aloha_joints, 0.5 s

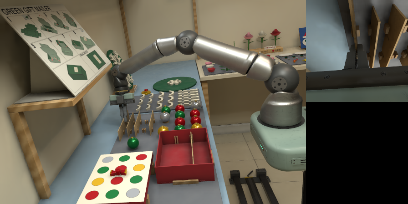R joints 26 61 14 54 7 72 -111, 691 -159 51, 0 34 -94, -100 1 0, 2. Torso joints 469. Base. Camera 384 972 551, 13 -93 -35, -99 -8 -14
[0.452, 1.060, 0.237, 0.949, 0.130, 1.259, -1.931, 0.02, 0.469, 0.000, 0.000, 0.000]

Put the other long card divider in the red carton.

[0.452, 1.009, 0.243, 0.916, 0.130, 1.340, -1.907, 0.00, 0.469, 0.000, 0.000, 0.000]
